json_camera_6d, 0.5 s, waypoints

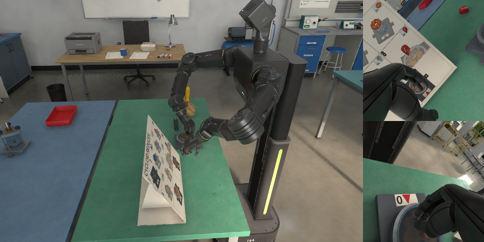R 46 68 1435, 0 86 52, 72 36 -60, 4, tips 13 31 104, 20 47 105, 5 47 105, -9 35 50, -18 34 45. L 44 162 1220, 0 86 52, 99 5 -9, 42, tips 12 -12 104, 20 -67 105, 5 -67 105, -8 -34 55, -18 -33 50. Base. Camera 854, 0 -86 -51
{"right": {"position": [0.046, 0.068, 1.435], "rotation": [0.697, -0.371, 0.614, 0.717, 0.358, -0.598], "gripper": 0.004, "thumb": [0.013, 0.031, 0.104], "index": [0.020, 0.047, 0.105], "middle": [0.005, 0.047, 0.105], "ring": [-0.009, 0.035, 0.050], "little": [-0.018, 0.034, 0.045]}, "left": {"position": [0.044, 0.162, 1.220], "rotation": [0.106, -0.513, 0.852, 0.994, 0.054, -0.092], "gripper": 0.042, "thumb": [0.012, -0.012, 0.104], "index": [0.020, -0.067, 0.105], "middle": [0.005, -0.067, 0.105], "ring": [-0.008, -0.034, 0.055], "little": [-0.018, -0.033, 0.050]}, "base": [0.000, 0.000, 0.000]}

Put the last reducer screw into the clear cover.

{"right": {"position": [0.046, 0.073, 1.438], "rotation": [0.697, -0.371, 0.613, 0.717, 0.359, -0.598], "gripper": 0.000, "thumb": [0.013, 0.033, 0.104], "index": [0.020, 0.046, 0.105], "middle": [0.005, 0.046, 0.105], "ring": [-0.009, 0.035, 0.050], "little": [-0.018, 0.034, 0.045]}, "left": {"position": [0.044, 0.162, 1.220], "rotation": [0.106, -0.512, 0.852, 0.994, 0.054, -0.092], "gripper": 0.042, "thumb": [0.012, -0.012, 0.104], "index": [0.020, -0.067, 0.105], "middle": [0.005, -0.066, 0.105], "ring": [-0.008, -0.034, 0.055], "little": [-0.017, -0.033, 0.050]}, "base": [0.000, 0.000, 0.000]}
